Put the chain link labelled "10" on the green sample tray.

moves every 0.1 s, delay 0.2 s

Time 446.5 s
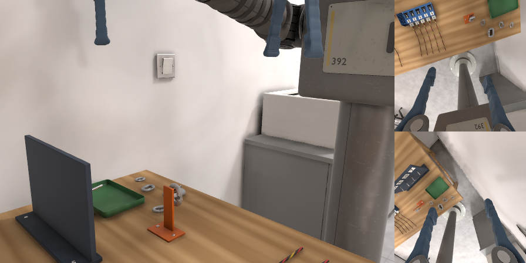C513 R438494472500600500470500595124e502460428 L544499407500600500470500595124e598435344

hold
R499502497500500501500
R498506492499500502494
R496514481498501504500
R493522469497501507493
R490531458496502510500
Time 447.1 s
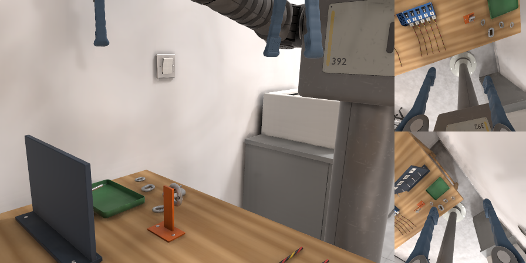C513 R437495470499600500470500595118e502461428 L544499407500600500470500595124e598435344

R488537449495502512494
R488540445494502513500
R488542444494502514494
R491543443493501514500
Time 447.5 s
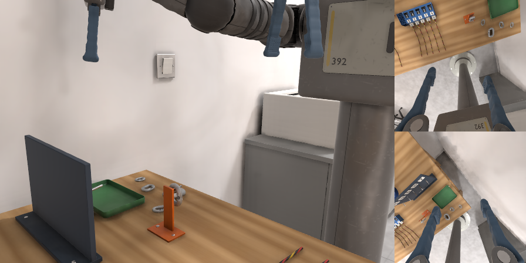C513 R434505456487599496472501596105e506475422 L544499407500600500470500595124e598435344

R496544443493501515493
R504544444492499515500e529590514
R512545446492496515494e533591524
R523544450492494515500e538588531
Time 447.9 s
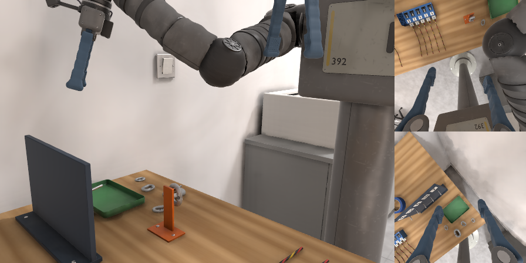C513 R431519437470595490474502597092e513503421 L544499407500600500470500595124e598435344

R532543454492492515495e545583535
R542540460492490514500e549577542
R550537466492488513500e548573552
R543528476493489510500e532559556
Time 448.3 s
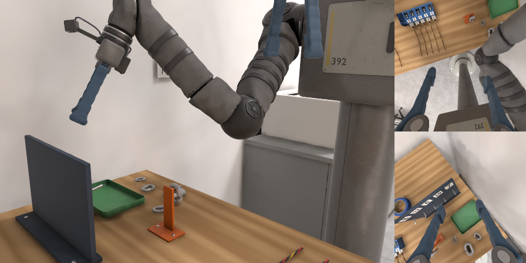C513 R438534420455587481467504594081e525533430 L544499407500600500470500595124e598435344

R528516487e508539551
Re486522543
Re475512538
Re472508536
